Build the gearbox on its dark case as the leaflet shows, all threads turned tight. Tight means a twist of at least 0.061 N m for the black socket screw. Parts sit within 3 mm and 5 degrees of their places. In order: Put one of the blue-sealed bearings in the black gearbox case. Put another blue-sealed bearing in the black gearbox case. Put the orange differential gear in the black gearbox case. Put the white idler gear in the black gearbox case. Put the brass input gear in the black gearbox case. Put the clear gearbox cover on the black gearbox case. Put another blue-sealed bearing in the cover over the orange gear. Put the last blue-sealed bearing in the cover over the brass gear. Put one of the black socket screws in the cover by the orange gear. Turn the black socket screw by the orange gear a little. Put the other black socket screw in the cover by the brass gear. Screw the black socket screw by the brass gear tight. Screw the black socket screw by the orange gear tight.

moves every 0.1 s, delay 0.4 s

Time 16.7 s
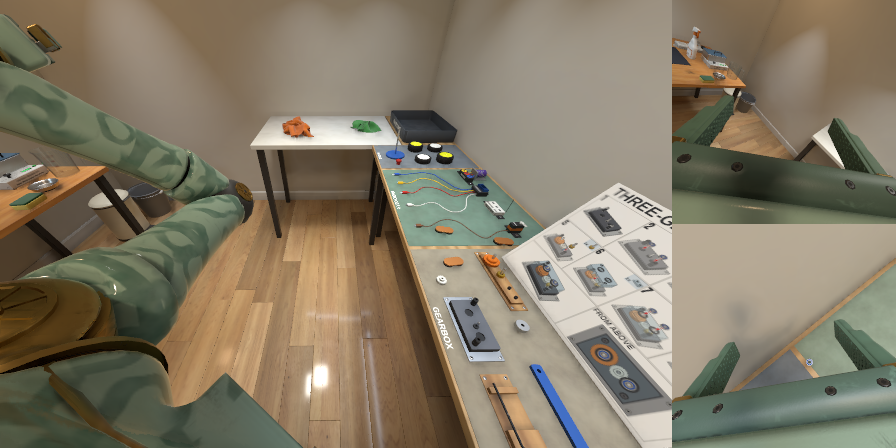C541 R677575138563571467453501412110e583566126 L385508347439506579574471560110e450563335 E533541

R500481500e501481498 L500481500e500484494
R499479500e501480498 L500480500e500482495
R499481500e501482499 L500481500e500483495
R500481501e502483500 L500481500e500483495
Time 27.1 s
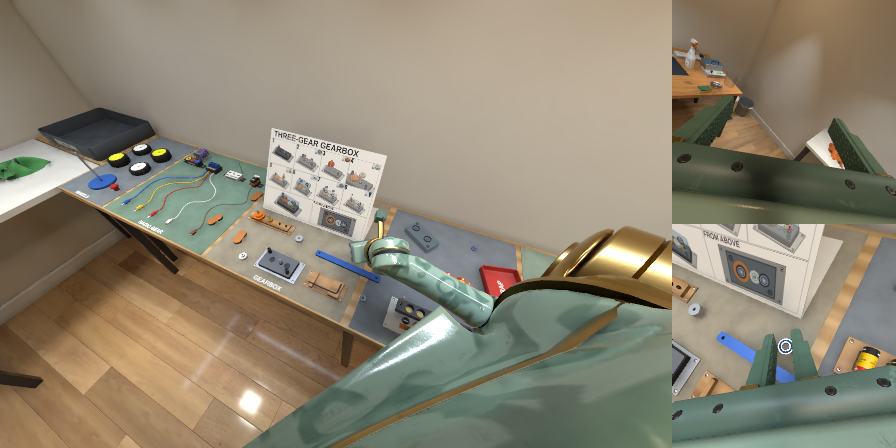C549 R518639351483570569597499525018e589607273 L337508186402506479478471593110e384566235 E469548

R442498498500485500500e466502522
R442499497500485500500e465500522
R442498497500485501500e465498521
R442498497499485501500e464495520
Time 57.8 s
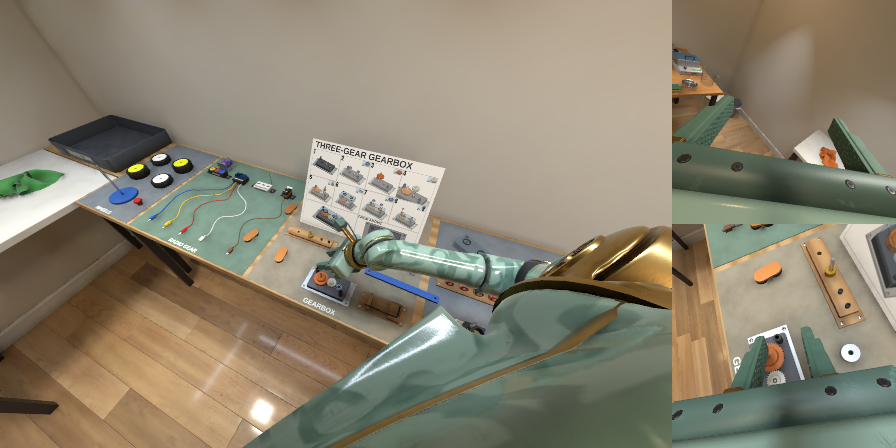C549 R492640340443572538556500583039e591598295 L337508186402506479478471593110e384566235 E469548

R484502543501517501500e455508506
R488507532501513501500
R494512517501507500500
R499511506
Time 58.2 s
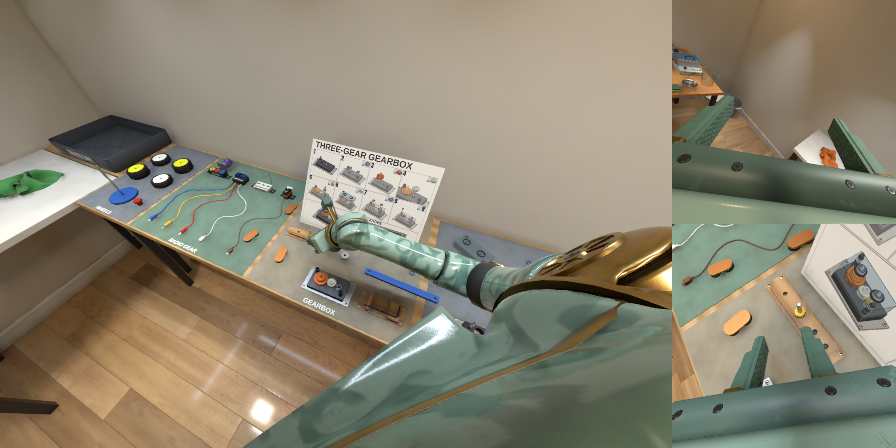C549 R484640361454572552575500566039e573604299 L337508186402507479478471593110e384566235 E469548

R501507500
R500502499
hold
hold
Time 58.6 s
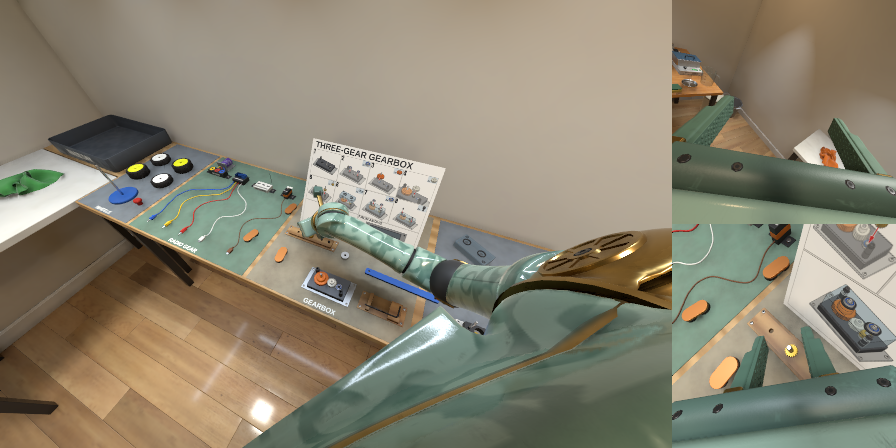C549 R479643374463571560586501551039e560606301 L337508186402507479478471593110e384566235 E469548

R500508500500500500480
R500516500
R499517500
R500513500
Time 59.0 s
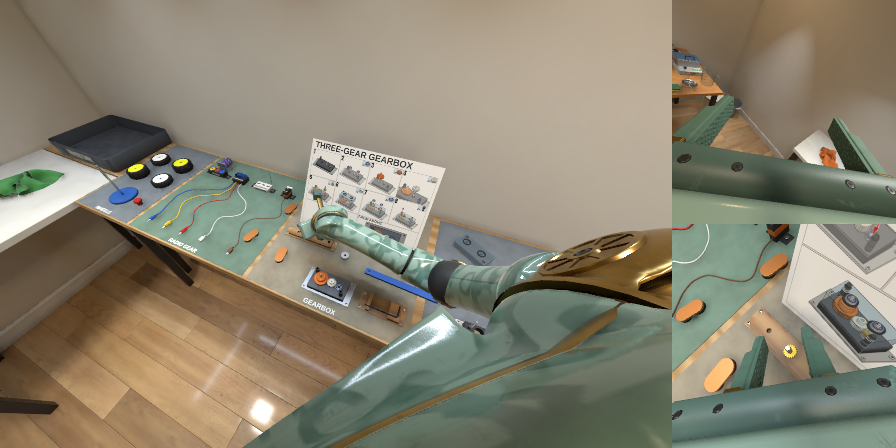C549 R479644375464571561586500551039e559606301 L337508186402506479478471593110e384566235 E469548

R501507500
hold
hold
R500499500500500500481
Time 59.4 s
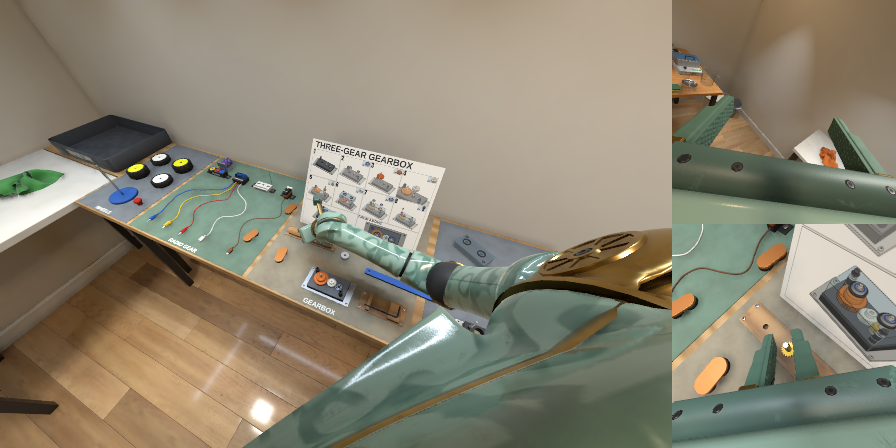C549 R479650375464571561586500551019e558607300 L337508186402506479478471593110e384566235 E469548

hold
hold
hold
hold
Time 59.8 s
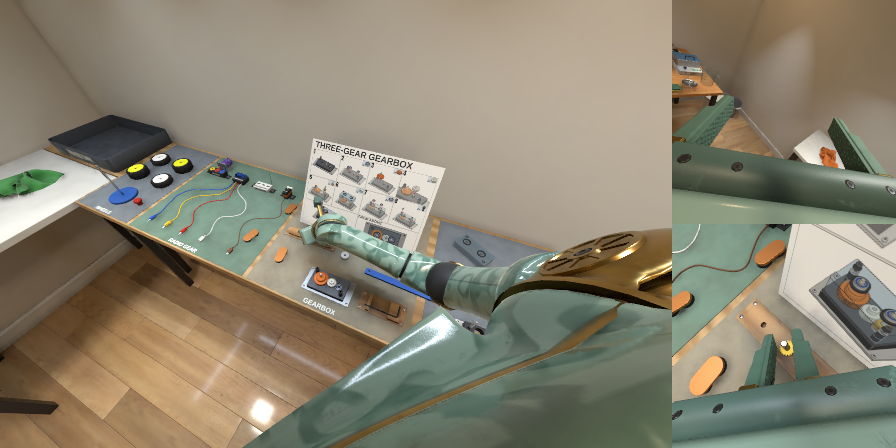C549 R479651375464571561586500551019e558607300 L337508186402506479478471593110e384566235 E469548

hold
R500490499
R500481499
R501475500
R502473498e502499501
R505471490
R509474479500499500500
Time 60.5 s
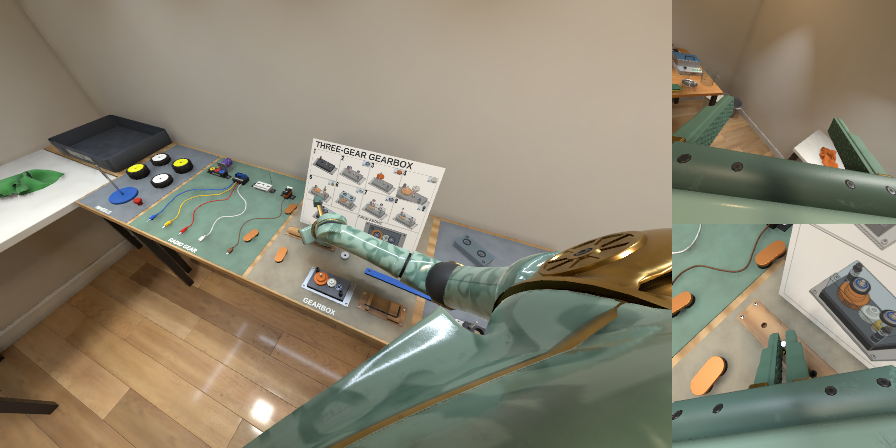C549 R479650375464571561586500551006e558606300 L337508186402506479478471593110e384566235 E469548

R516483467501498500500
R522493457500498500500e531507476
R524499452500498500500e533506471
R524500451500498500500e533503470
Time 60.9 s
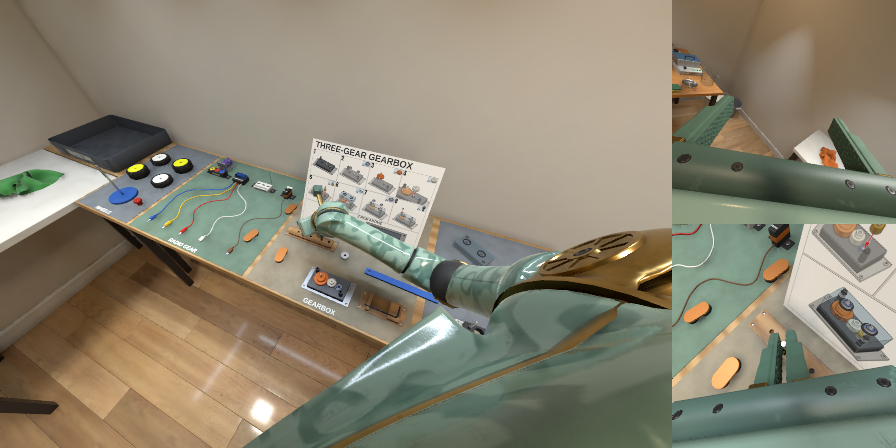C549 R480639373464571560586500551006e560606300 L337508186402506479478471593110e384566235 E469548

R524501451500497500500e534500470
R524501451e534497469
R524502452500498500500e532494470
R522506455500498499500e531491471
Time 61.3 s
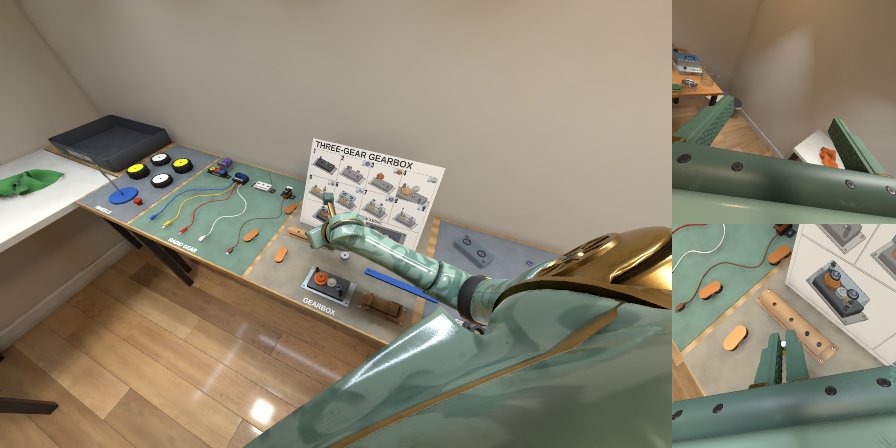C549 R488634356462570560584500554006e572608291 L337508186402506479478471593110e384566235 E469548

R516515466499498500500e523492477
R510523479
R504525491
R501521498
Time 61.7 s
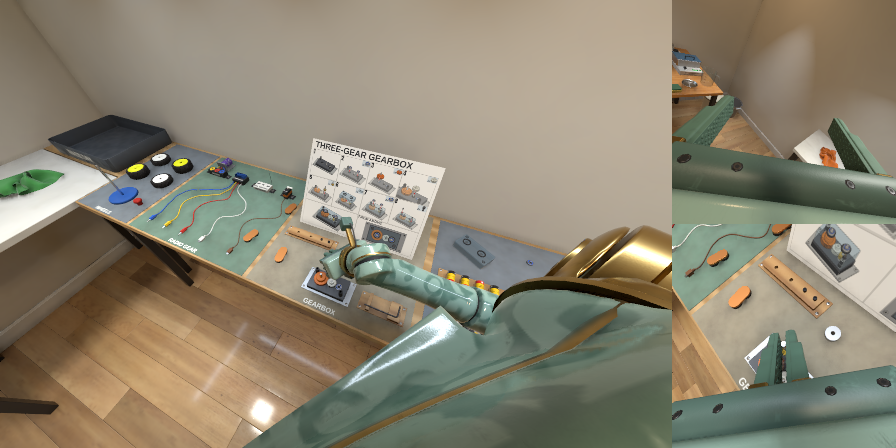C549 R498634336460570559582500557006e587607278 L337508186402506479478471593110e384566235 E469548

R500513499
hold
hold
hold
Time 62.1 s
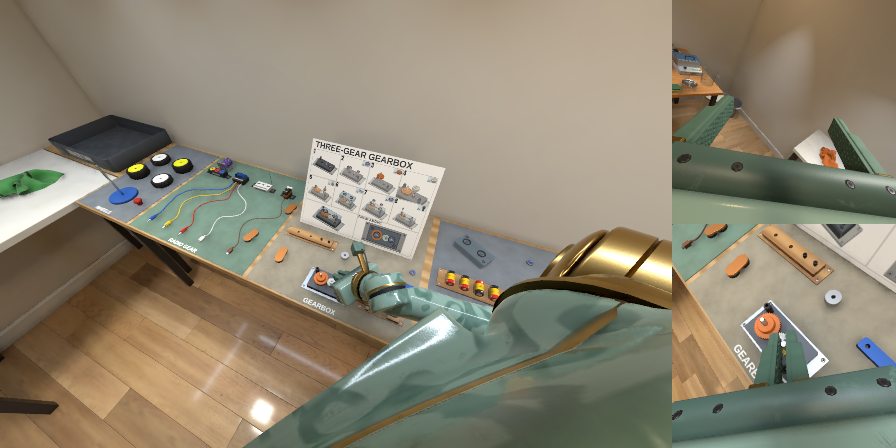C549 R502643326459571557581500558006e593605271 L337508186402506479478471593110e384566235 E469548

R500503501
R500506501
R500507500
R500505499
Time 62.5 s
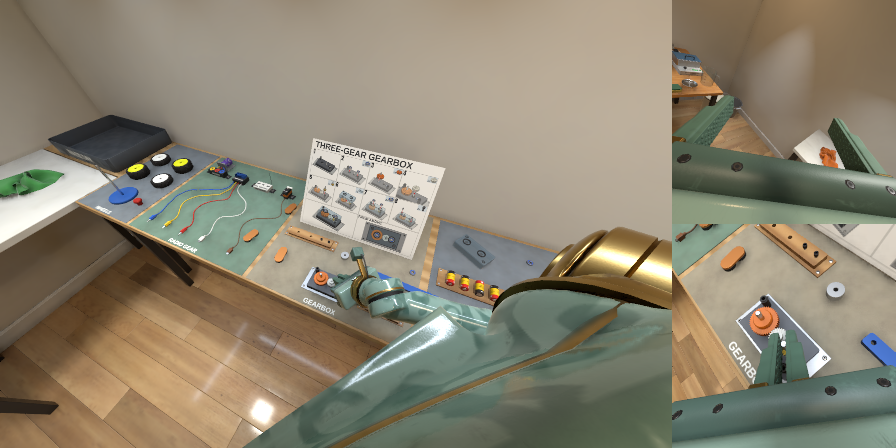C549 R502646326458571557581501558006e593605271 L337508186402506479478471593110e384566235 E469548

R500503499
R500501500
hold
hold
